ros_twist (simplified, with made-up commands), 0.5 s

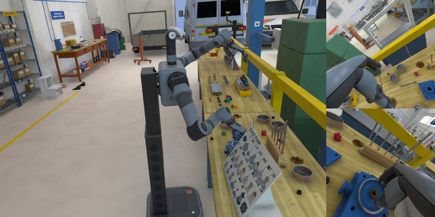R 458 -180 102, 0 1 -100, 92 -39 -1, 34, tips 17 21 123, 26 71 125, 6 72 125, -13 40 67. L 546 182 544, 0 0 -100, -100 0 0, 96, tips 17 13 122, 29 -106 123, 6 -107 125, -18 -107 121. Base. Camera -37 -1557 933, 0 92 -38, 100 -3 -7

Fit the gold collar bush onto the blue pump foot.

right_twist: {linear: {x: 0.000, y: 0.000, z: 0.000}, angular: {x: 0.00, y: 0.00, z: 0.00}}
right_gripper: {position: 0.018}
right_thumb: {thumb_x: -0.001, thumb_y: 0.015, thumb_z: 0.000}
right_index: {index_x: -0.004, index_y: -0.023, index_z: 0.000}
right_middle: {middle_x: 0.000, middle_y: -0.018, middle_z: 0.000}
right_ring: {ring_x: 0.000, ring_y: 0.000, ring_z: 0.000}
left_twist: {linear: {x: 0.000, y: 0.000, z: 0.000}, angular: {x: 0.00, y: 0.00, z: 0.00}}
left_gripper: {position: 0.096}
left_thumb: {thumb_x: 0.000, thumb_y: 0.000, thumb_z: 0.000}
left_index: {index_x: 0.000, index_y: 0.000, index_z: 0.000}
left_middle: {middle_x: 0.000, middle_y: 0.000, middle_z: 0.000}
left_ring: {ring_x: 0.000, ring_y: 0.000, ring_z: 0.000}
cmd_vel: {linear: {x: 0.000, y: 0.000}, angular: {z: 0.000}}
